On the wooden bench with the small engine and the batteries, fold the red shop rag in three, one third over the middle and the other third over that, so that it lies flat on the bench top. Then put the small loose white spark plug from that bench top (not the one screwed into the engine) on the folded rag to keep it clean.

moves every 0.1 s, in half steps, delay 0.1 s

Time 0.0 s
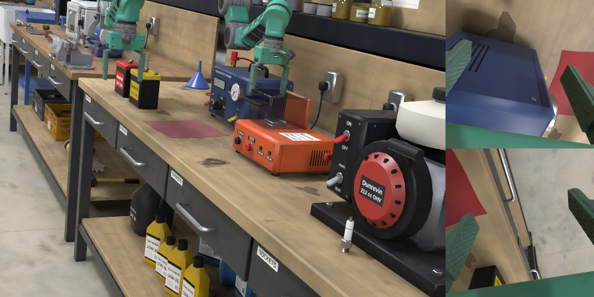C514 R429578754500600500409500458104e403535843 L546577767500600500409500458104e521541854

hold
B501498500
B502491502
B504482504
B505472505
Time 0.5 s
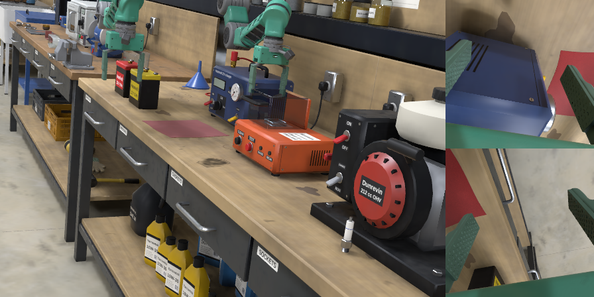C514 R428578753500600500410500457104e402535842 L545577766500600500410500457104e520541853

B507464507
B509456508
B511450509
B513444511
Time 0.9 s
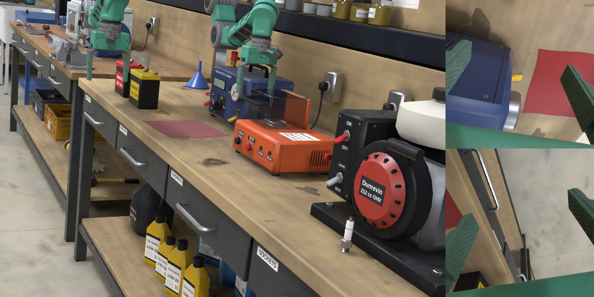C514 R415578740500600500411500455104e386535828 L532577756500600500411500455104e504541843

B513439512
B514436512
B515433513
B515432513
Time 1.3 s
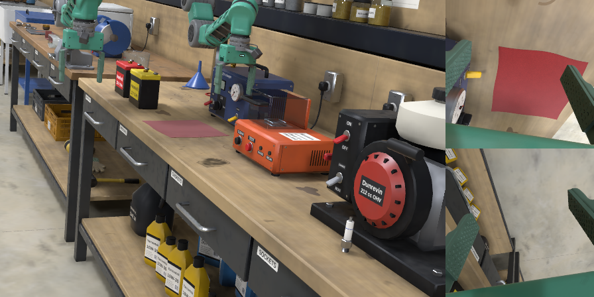C514 R397578721500600500412500452104e365535808 L513577742500600500412500452104e482541827

B514433513
B514434512
B514436512
B513441512
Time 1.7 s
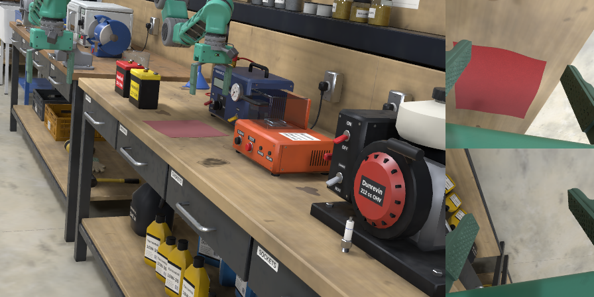C514 R382578703500600500414500449104e349535791 L497577728500600500414500449104e466541814

B512446511
B511451509
B509458508
B507466507
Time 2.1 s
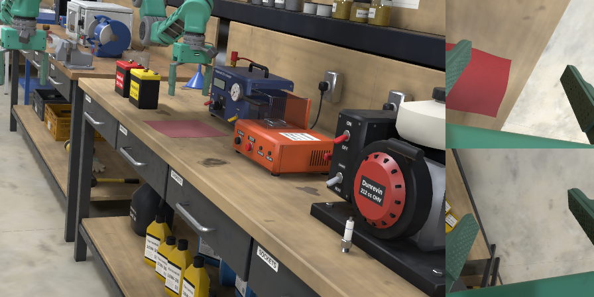C514 R367578685500600500416500446104e329535769 L481577713500600500416500446104e445541797

B505475505
B503483503
hold
B501498503
